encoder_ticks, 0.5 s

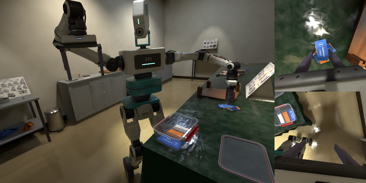R joints -3 119 27 100 -56 105 -157, 347 -412 378, 0 0 -100, 0 -100 0, 128. L joints 100 86 -114 93 90 -75 -131, 381 534 55, 0 -1 -100, -68 73 -1, 68. Torso joints 325. Base. Camera 970 -407 464, -89 33 -30, 37 93 -8
2013,3402,2359,3186,1410,3245,259,128,3180,3031,754,3106,3077,1190,563,68,325,0,0,2048

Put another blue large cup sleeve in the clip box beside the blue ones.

2013,3403,2359,3187,1410,3245,259,128,3178,3034,756,3099,3070,1190,557,68,325,0,0,2048
